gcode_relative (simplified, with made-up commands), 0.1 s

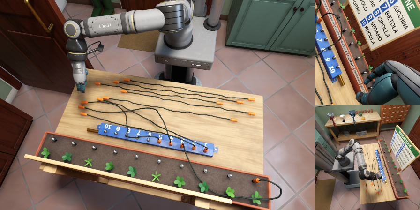R 467 -312 230, 11 -20 -97, 97 24 6, 12, tips 13 22 104, 13 57 105, 5 37 62. Base. Camera 780 77 892, -40 -12 -91, -20 98 -4

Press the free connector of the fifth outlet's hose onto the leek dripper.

G91 G1 X-5.0 Y-14.9 Z-14.7 A-2.9 B-0.3 C0.8 S12.0
